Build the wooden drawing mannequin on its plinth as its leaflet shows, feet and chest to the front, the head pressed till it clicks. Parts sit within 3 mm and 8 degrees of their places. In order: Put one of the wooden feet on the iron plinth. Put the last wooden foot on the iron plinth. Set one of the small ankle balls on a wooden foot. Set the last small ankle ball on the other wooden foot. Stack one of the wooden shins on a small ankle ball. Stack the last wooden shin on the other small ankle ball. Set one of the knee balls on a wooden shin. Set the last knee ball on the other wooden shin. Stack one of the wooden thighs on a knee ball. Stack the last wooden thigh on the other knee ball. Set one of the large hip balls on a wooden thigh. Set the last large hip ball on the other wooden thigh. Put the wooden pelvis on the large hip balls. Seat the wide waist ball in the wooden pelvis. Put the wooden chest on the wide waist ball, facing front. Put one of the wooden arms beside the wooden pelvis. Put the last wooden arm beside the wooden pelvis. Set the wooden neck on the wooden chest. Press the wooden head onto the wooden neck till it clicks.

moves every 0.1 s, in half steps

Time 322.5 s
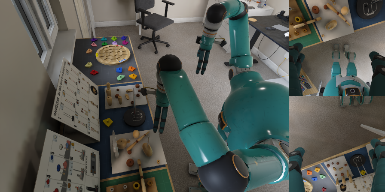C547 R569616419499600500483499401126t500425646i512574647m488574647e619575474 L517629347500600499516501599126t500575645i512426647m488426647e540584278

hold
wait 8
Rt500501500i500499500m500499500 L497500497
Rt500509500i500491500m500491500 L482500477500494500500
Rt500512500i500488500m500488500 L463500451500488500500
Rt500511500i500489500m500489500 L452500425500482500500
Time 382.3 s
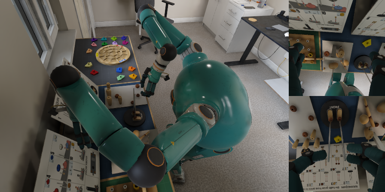C547 R498640395456589488521497402035t500473630i512525630m488525631e502581470 L447629330500600499477501597126t500575645i512426647m488426647e501594284

R431420573500460506500
R412460584498458507500e541550636
R402500587498458507500
R404536584498460507500
R408562579497460509500
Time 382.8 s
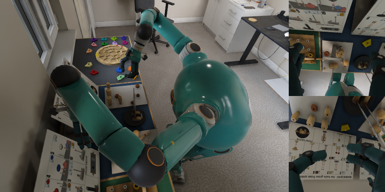C547 R473638418459586469556497417035t500473630i512525630m488525631e513597505 L447629330500600499477501597126t500575645i512426647m488426647e501594284

R415578574497460509500
R422586570496462508500e537564553
R425596567496464506500
R430600563496466506500
R436598561496470506500
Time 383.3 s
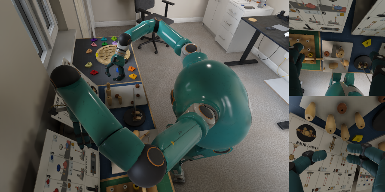C547 R452664438467582453581499441035t500473630i512525630m488525631e521617519 L447629330500600499477501597126t500575645i512426647m488426647e501594284

R441590557497476505500
R453574549499484504500
R466554538499490503500
R482528521
hold
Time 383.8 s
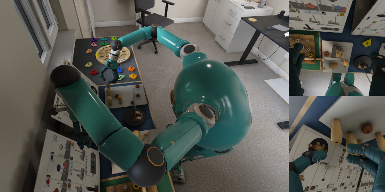C547 R442679448471581449587499451035t500473630i512525630m488525631e520628520 L447629330500600499477501597126t500575645i512426647m488426647e501594284

R500500500
hold
R500502500
R502514499e500498500
R504528499
R502538499
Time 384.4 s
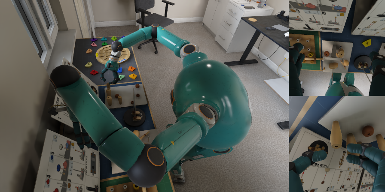C547 R443682448471581449587500450035t500473630i512525630m488525631e520628520 L447629330500600499477501597126t500575645i512426647m488426647e501594284

R502542499
R499530498
R499518498
R500510500
R500508500
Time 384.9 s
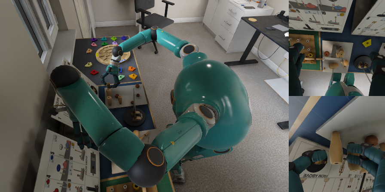C547 R443689447471581449587500451035t500473630i512525630m488525631e520632520 L447629330500600499477501597126t500575645i512426647m488426647e501594284

hold
hold
hold
Rt500507500i500495500m500495500
hold
Rm500495500
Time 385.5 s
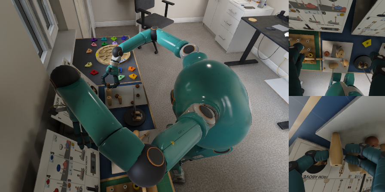C547 R443690447471581449587500450025t500479630i512521630m488521631e520632520 L447629330500600499477501597126t500575645i512426647m488426647e501594284

Rt500503500i500495500m500495500
Ri500495500m500495500
Rt500502500i500495500m500495500
Rt500503500i500495500m500495500
Rt500499499i500500501m500499499
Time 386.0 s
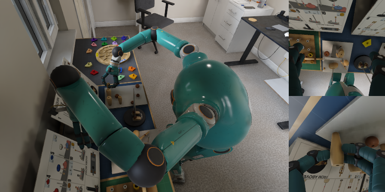C547 R443690447471581449587500450018t500481630i512516631m488515631e520632520 L447629330500600499477501597126t500575645i512426647m488426647e501594284

Rt500501498i500499499m500499498
Rt500502498m500499498
Rt500503499i500498499m500497499
hold
hold
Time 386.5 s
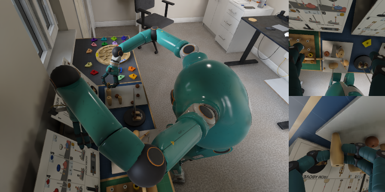C547 R443690447471581449587500450017t500481629i512516630m488515630e520632520 L447629330500600499477501597126t500575645i512426647m488426647e501594284

R500494500i500498499
R500486500
R500474500
R502462499
R511444490500498500500e503468501
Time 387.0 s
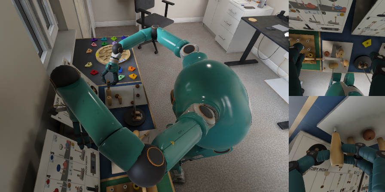C547 R443683447471581449587500451017t500481629i512516630m488515630e520630520 L447629330500600499477501597126t500575645i512426647m488426647e501594284

R522426476500490500500
R537414460500472500500
R549408446501454497500
R553412438501442497500
R553422438501438497500e462480466
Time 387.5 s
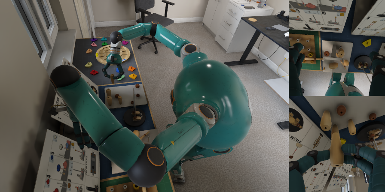C547 R456659434492581442599499486017t500481629i512516630m488515630e516622517 L447629330500600499477501597126t500575645i512426647m488426647e501594284

R553428438501438496500e454478456
R552432441501438496500e449480447
R553436438501436497500e446480438
R555438436502438499500
R560440432502440499500
